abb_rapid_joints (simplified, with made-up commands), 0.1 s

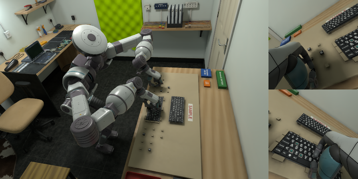R joints 142 61 -102 136 62 -81 85, 613 -188 19, -5 1 -100, 99 -12 -6, 5, tips 24 40 133, 27 76 133, 9 55 92. L joints 131 43 -90 136 57 -94 96, 605 56 22, 0 0 -100, -100 -8 0, 1, tips 24 -42 133, 27 -72 136, 9 -55 79. Torso joints 270. Camera 780 -1047 964, -24 72 -65, 97 21 -11
T_ROB_R: MoveAbsJ [141.5,61.0,-102.1,136.4,61.9,-81.2,85.3], v10, fine, tool0;
T_ROB_R: g_MoveTo 4.6;
T_ROB_R: Set_thumb [24.2,40.1,133.0];
T_ROB_R: Set_index [26.8,75.6,133.1];
T_ROB_R: Set_middle [9.0,54.6,92.3];
T_ROB_L: MoveAbsJ [130.8,42.9,-90.4,135.7,57.3,-93.8,96.1], v10, fine, tool0;
T_ROB_L: g_MoveTo 0.7;
T_ROB_L: Set_thumb [24.0,-42.4,133.0];
T_ROB_L: Set_index [26.8,-71.8,135.9];
T_ROB_L: Set_middle [9.0,-55.2,78.8];
Set_torso [270.3];

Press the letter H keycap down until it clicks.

T_ROB_R: MoveAbsJ [141.6,61.0,-102.0,136.4,62.6,-81.4,84.9], v30, fine, tool0;
T_ROB_R: g_MoveTo 5.3;
T_ROB_R: Set_thumb [24.3,39.9,133.5];
T_ROB_R: Set_index [25.8,76.5,136.2];
T_ROB_R: Set_middle [9.0,54.4,91.9];
T_ROB_L: MoveAbsJ [131.2,42.7,-90.0,135.4,57.9,-94.0,96.0], v20, fine, tool0;
T_ROB_L: g_MoveTo 0.0;
T_ROB_L: Set_thumb [24.6,-46.0,131.3];
T_ROB_L: Set_index [27.6,-68.0,133.6];
T_ROB_L: Set_middle [9.0,-55.3,78.7];
